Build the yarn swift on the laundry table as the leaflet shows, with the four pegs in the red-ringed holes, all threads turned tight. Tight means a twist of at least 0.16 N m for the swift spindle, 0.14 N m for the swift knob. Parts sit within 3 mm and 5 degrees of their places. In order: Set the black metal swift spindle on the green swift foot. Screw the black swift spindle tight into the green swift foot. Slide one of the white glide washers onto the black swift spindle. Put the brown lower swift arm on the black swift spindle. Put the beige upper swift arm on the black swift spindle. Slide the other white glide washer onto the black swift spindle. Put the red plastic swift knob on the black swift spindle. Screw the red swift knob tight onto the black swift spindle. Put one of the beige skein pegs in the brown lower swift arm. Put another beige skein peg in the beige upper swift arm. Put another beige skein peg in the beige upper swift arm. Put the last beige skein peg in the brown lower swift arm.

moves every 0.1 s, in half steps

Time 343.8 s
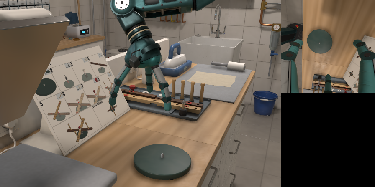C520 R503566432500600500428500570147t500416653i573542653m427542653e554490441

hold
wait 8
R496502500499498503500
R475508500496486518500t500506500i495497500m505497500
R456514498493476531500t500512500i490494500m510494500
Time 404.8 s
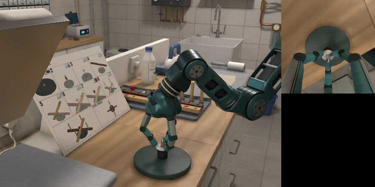C520 R518601433502600500599498490033t500475651i521512652m478513652e584579456

Ri505503501m495503501
Ri505503501m495503501
Ri505503501m495503501
Ri505503501m495503501
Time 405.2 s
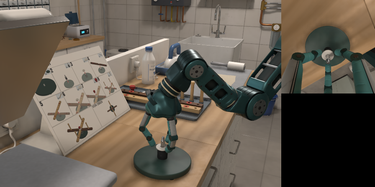C520 R518601433502600500599498490044t500471652i527515653m472516653e584579456

Ri504502500m496503500
Ri504502500m496502500
R501496502i504502500m496502500
R500470500i504503500m496503500
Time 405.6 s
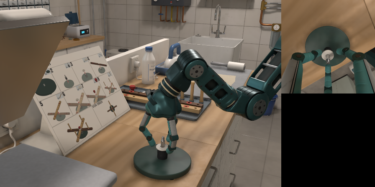C520 R518601433502600500599498490052t500471652i531518653m467519653e584579456

R501444504i504503500m496503500
R502436528500502500500i504503500m496503500
R501446555502508499500i504503500m496503500
R500470572502526499500i504503500m496503500
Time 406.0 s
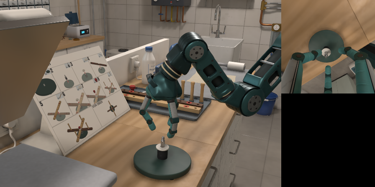C520 R518589439501600501599499487059t500471652i536521653m462522653e580575456

R501494581500546500500i504503500m496502500
R500506594500554500500i504503500m496502500
R500510608502554499500i504502499m496502499
R503514616502554499500i504502499m496502499
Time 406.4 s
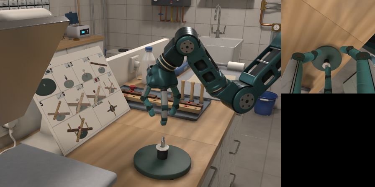C520 R518589459502600500588498453066t500471652i541524653m458524653e579576464

R501514620503554501500i504502499m496502499
R501512620503554501500i505503500m497502500
R502514619503552501500
R502514619500552500500
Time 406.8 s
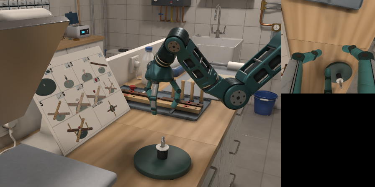C520 R518592485501600500562499422073t500471652i546527653m454527653e578578476

R501514620500554500500
R501512620503554501500
R502512619503552501500
R501512617503552501500
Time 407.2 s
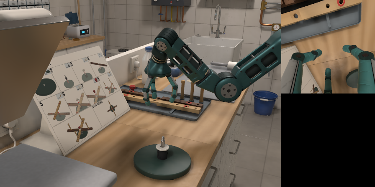C520 R518595511501600499527499404074t500471652i547527653m454527653e575575488

R501512620503552501500
R499512618501552502500
R500512615501552502500
R502512607503548501500
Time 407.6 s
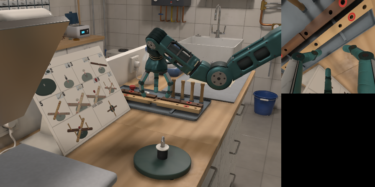C520 R518598537501600499487499401074t500471652i547527653m454527653e572568501

R502510597503542501500
R501508584501536502500
R501506569501532502500
R501506555503526501500
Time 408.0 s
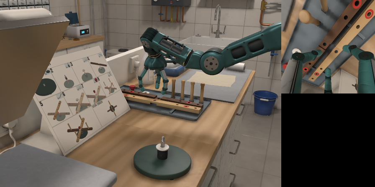C520 R518600555500600500460500408074t500471652i547527653m454527653e569558512

R502504542502518499500
R500502522500510500500
hold
hold
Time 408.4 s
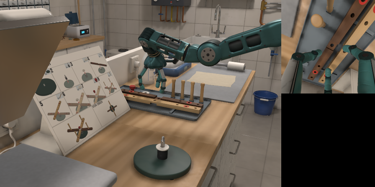C520 R518601561500600500451500413074t500471652i547527653m454527653e567552516

hold
hold
hold
R501516502
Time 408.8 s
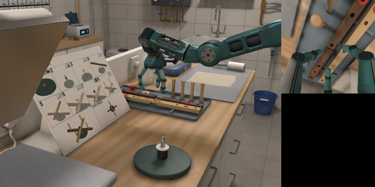C520 R518601561500600500452500413074t500471652i547527653m454527653e567552516

R503534501
R502542499
R502540499501500502500
R502534499
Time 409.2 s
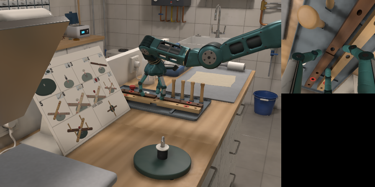C520 R518610561500600500452500413074t500471652i547527653m454527653e568554515

R500526500
R498512501
hold
R500500500
hold
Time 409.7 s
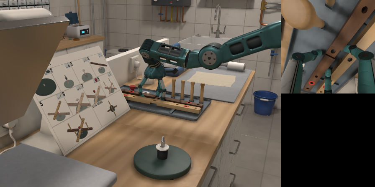C520 R518612561500600500452500412074t500471652i547527653m454527653e569555515

Rt500509501
Rt500510500
Rt500513498
Rt500515495
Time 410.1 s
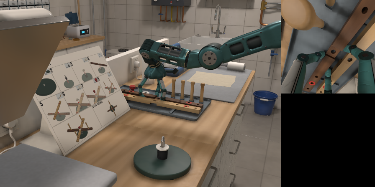C520 R518612561500600500452500412066t500482652i547527653m454527653e569555515

Rt500515495
Rt500514496
Ri499499499m500500499
Rt500515494i498499499m501499499
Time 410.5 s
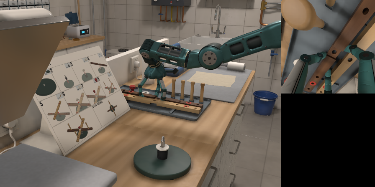C520 R518612561500600500452500412066t500486653i548528652m452528652e569555515

Ri497498499m502499499
Ri495497499m504498499
Ri494497500m505497500
hold
hold
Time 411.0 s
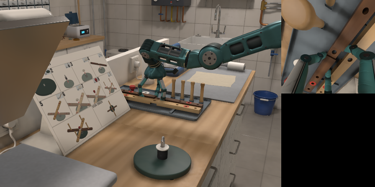C520 R518612561500600500452500412066t500486653i548527652m452528652e569555515

R500466500500492500500
R500430500500484500500
R501400497500476500500
R500384493499472498500
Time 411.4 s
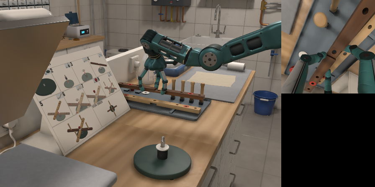C520 R518599561500600501461500408066t500486653i548527652m452528652e569556515

R497376485500470500500
R494376477500468500500
R492380467499466498500
R490388456499464498500
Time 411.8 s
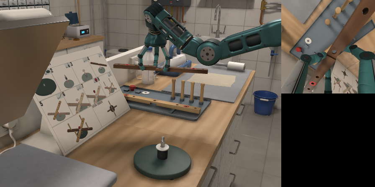C520 R517573556500600501485501401066t500486653i548527652m452528652e565550514

R489418452499458498500
R489446452500454500500
R487466444500454500500
R486478435500454500500
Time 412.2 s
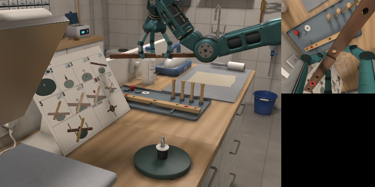C520 R514559545499600501517501402066t500486653i548527652m452528652e562547510

R481488421499452498500
R479496411499452498500
R480502405500454500500
R483504406498454501500
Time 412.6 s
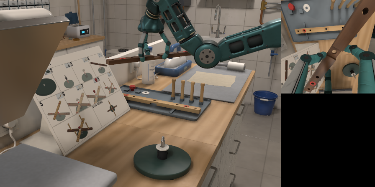C520 R510558526500600501551501414066t500486653i548527652m452528652e561551500

R486506406498452501500
R488512407500452500500
R493516406500454500500
R496520404499454498500
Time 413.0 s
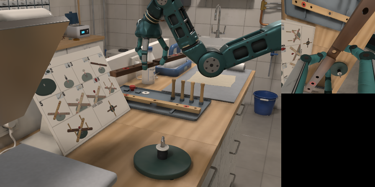C520 R508560506499600501578501437066t500486653i548527652m452528652e561556490

R499524397499456498500
R503528392498458501500
R507534387498462501500
R511538382499466498500
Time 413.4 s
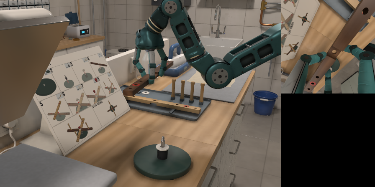C520 R509567483499600500594501465066t500486653i548527652m452528652e565562478

R512542381499468498500
R515546382500468500500
R516548384498468501500
R518548387498468501500
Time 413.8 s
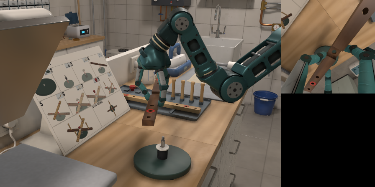C520 R512577457500600500599501488066t500486653i548527652m452528652e572569465

R518546394500470500500
R519542406500472500500
R518538418497476499500
R515532432497482499500
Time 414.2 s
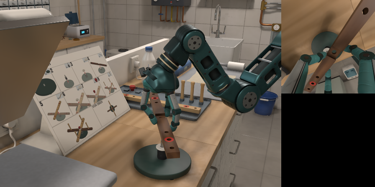C520 R516586436500600500600500509066t500486653i548527652m452528652e578574457

R512524446500486500500
R509518460500488500500
R504510478
hold
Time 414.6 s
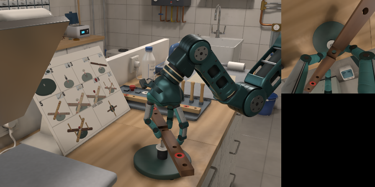C520 R518591427500600500598500518066t500486653i548527652m452528652e581575453

hold
hold
hold
hold
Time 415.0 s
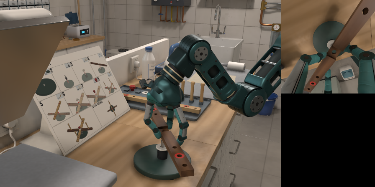C520 R518591427500600500598500517066t500486653i548527652m452528652e581575453

R500504500499500506500
R498510501498500508500
R500516500499500506500
R500518500
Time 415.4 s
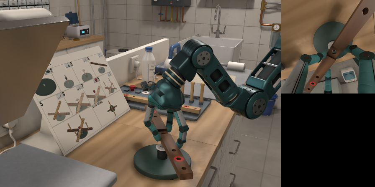C520 R517593427496600499598504517066t500486653i548527652m452528652e583577454

R500518500
R501516502
R503510501
R503504501
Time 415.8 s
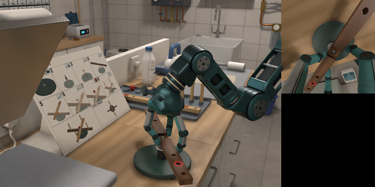C520 R517596427496600499598504517066t500486653i547527652m452528652e585579455

R501502502
R498502501
R497502499
R499500496
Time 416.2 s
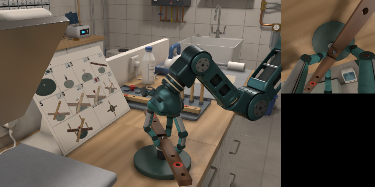C520 R517597427496600499598504517066t500486653i547527652m452528652e585579455

R501506497
R503514501
R503520501
R501518502
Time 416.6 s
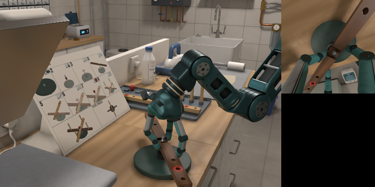C520 R517600427496600499598504517066t500486653i548527652m452528652e586580455

R500510500
hold
hold
Rt500498499i508504500m492504500
Rt500493498i511507499m489506499
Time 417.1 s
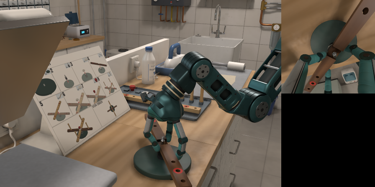C520 R517601427496600499598504517071t500485652i550529652m449529652e586580456

Ri513507498m487507498
R501500502t500493498i508505499m491505499
Rt500494501i500500501m500500501
Rt500497502i496498502m504498502
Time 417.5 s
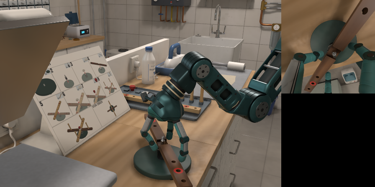C520 R518601427496600499598504517091t500477650i560535651m439535651e587580456

Ri495497501m505497501
hold
Rm502499500
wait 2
R500470500500504500500
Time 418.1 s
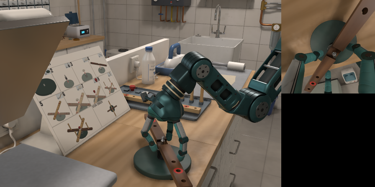C520 R518601427496600499598504517084t500476653i555532652m445532652e587580456

R498442504500512500500
R492436527500522500500
R484448556500530500500
R478468579500540500500
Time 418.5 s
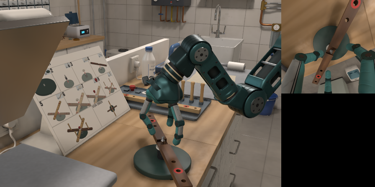C520 R516589433496600499600505503084t500476653i555532652m445532652e581576455

R474486592499550498500
R471496604499556498500
R468498610500558500500
R470502614500556500500
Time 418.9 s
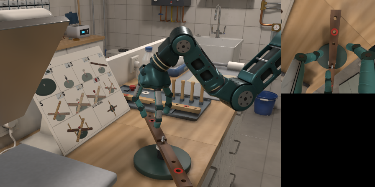C520 R509587455496600500593504463084t500476653i555532652m445532652e576573463

R475504618499556498500
R482506618499556498500
R488508616502556499500
R494512614502556499500
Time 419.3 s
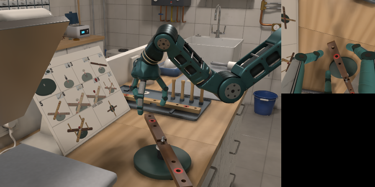C520 R505589480497600500570502428084t500476653i555532652m445532652e571571473

R499512614500556500500
R502514611500556500500
R506516609500556500500
R510518609500556500500
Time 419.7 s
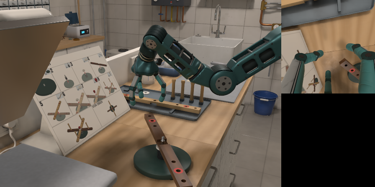C520 R505592504498600500534501406084t500476653i555532652m445532652e569568484

R512518608501556497500
R514520608501554497500
R515518605500554500500
R516518600500550500500
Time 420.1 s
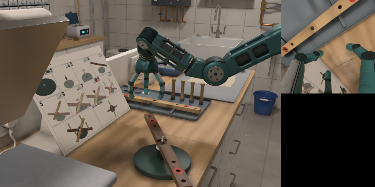C520 R508596528499600500493500400084t500476653i555532652m445532652e567563496

R515518591500546500500
R515516577500540500500
R514512565500534500500
R510510551502526499500
